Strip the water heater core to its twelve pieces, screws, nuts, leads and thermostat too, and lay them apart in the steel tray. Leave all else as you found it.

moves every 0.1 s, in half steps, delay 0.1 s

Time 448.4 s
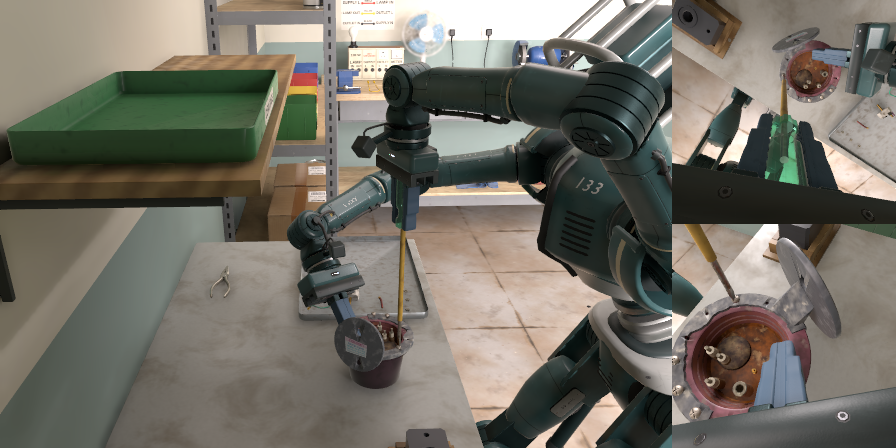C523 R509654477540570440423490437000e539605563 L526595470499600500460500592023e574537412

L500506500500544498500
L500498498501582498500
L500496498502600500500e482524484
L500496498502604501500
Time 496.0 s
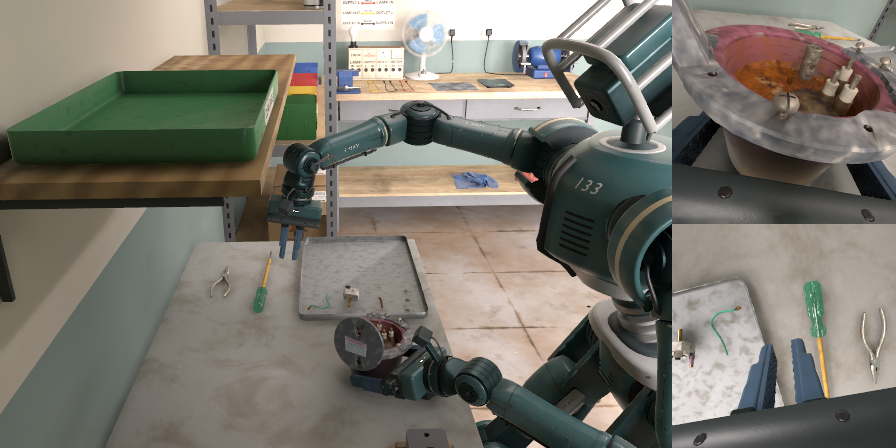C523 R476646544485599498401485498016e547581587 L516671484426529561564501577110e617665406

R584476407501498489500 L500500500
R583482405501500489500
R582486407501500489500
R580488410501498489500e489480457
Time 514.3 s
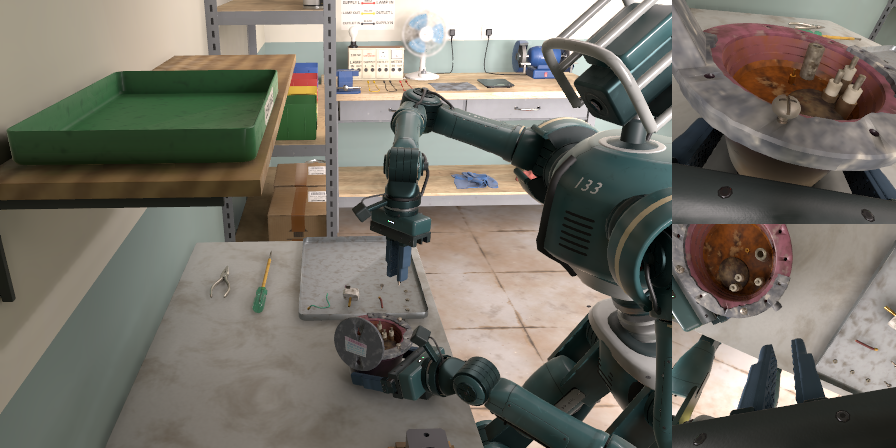C523 R529639501499600498438501578016e544574576 L516671485426529561564501577097e617665407

R503518448
R501516463
R500514475
hold
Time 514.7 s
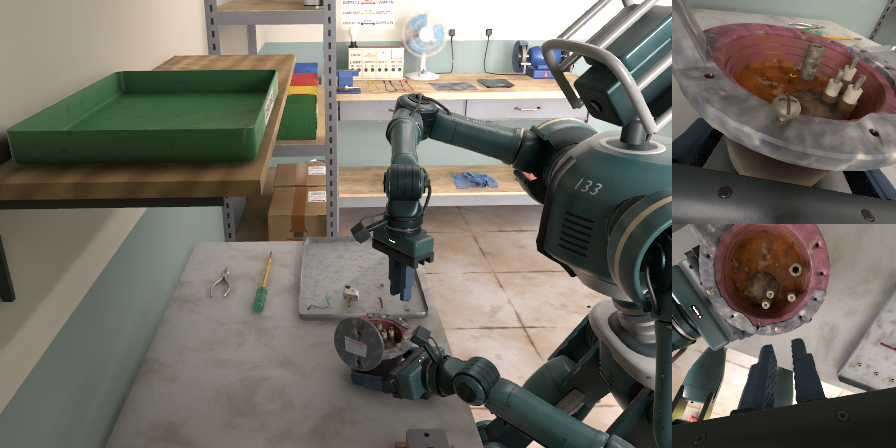C523 R529642493500600500439500579016e541575567 L516671485426529561564501577097e617665407

R500502498
hold
hold
R501516498
R501534498500502500500
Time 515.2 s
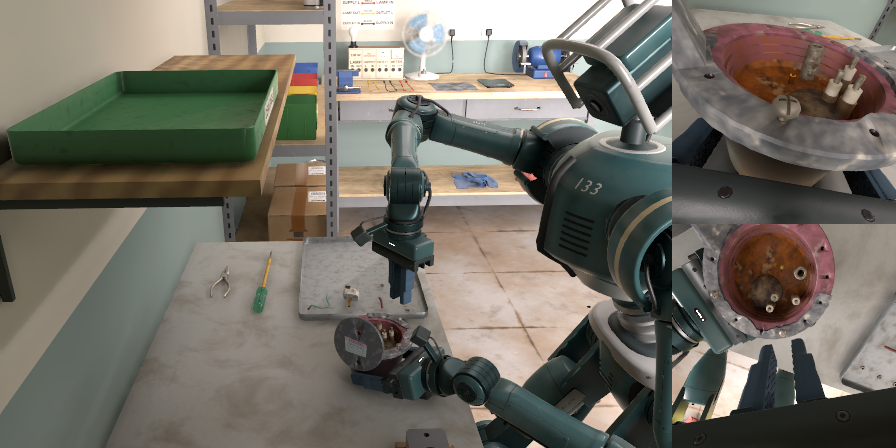C523 R529643492500600500439500579016e541576566 L516671485426529561564501577097e617665407

R500542498
R500540498
R500532500
R500522500
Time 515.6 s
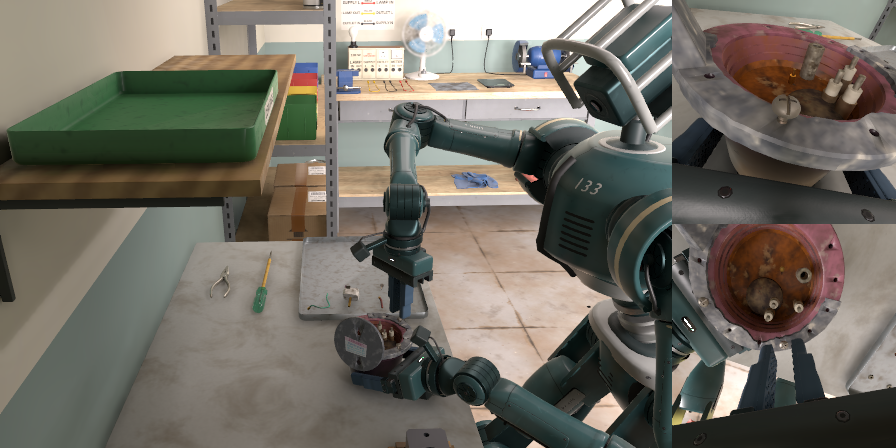C523 R529652492500600500439500580016e540580565 L516671485426529561564501577097e617665407

hold
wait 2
R500500500
R500500500500500500484
hold
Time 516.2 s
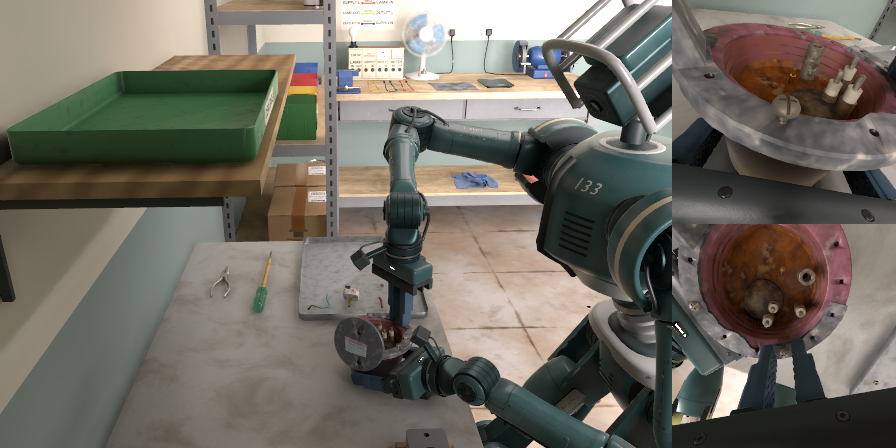C523 R529654492500600500439500580016e540581565 L516671485426529561564501577097e617665407

hold
hold
hold
hold
R500490500
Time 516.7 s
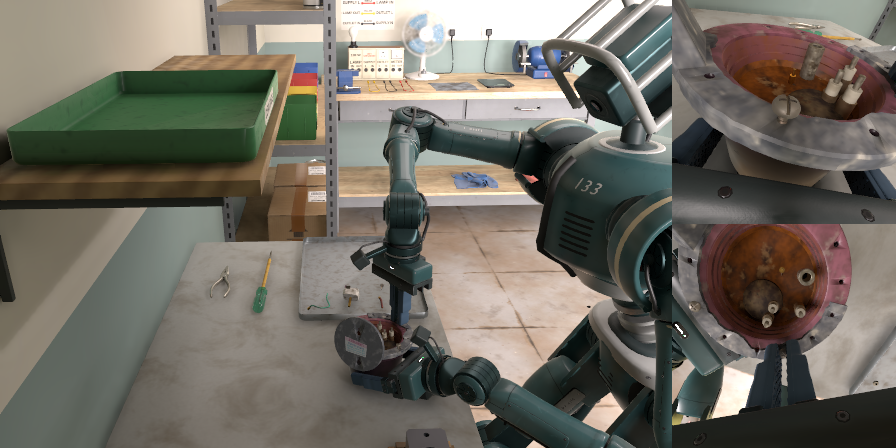C523 R529654492500600500439500580007e540581565 L516671485426529561564501577097e617665407

R502480500
R502474500
R502470500
R500468500
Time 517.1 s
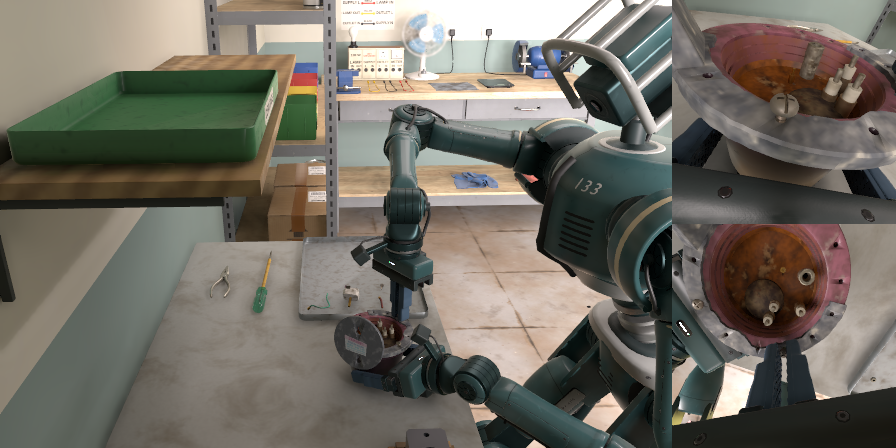C523 R529650492500600500439500580007e540580565 L516671485427529561564500577097e617665407

R500478500 L500498502500500500500
R500490502
R500496502 L500498500
L500498500
